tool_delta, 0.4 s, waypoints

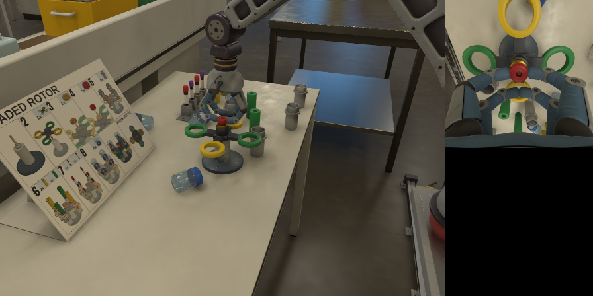R 6 472 919, -1 100 1, -95 -1 30, 21, tips 18 -18 131, 18 19 130, -18 6 130, -18 -6 129. Base. Camera 601, 0 52 85, 100 0 0

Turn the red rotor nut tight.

R507488500500500601485t500509495i500488494m500490493r500510493 B500500500
